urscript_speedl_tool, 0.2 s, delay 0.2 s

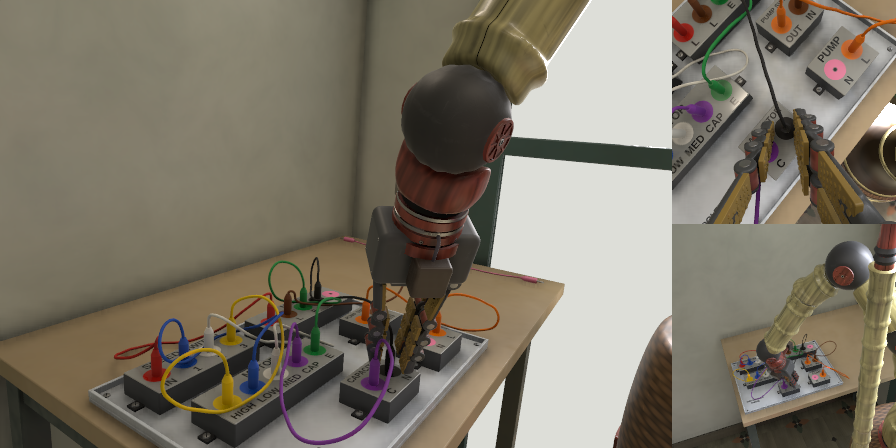R 77 250 502, -6 91 42, 99 0 14, 22. Camera 316, 1 22 98, 100 -6 0

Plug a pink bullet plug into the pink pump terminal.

speedl(in_tool([0.164, 0.011, -0.157, -0.08, -0.53, 0.34]), a=5)
rq_move(213)
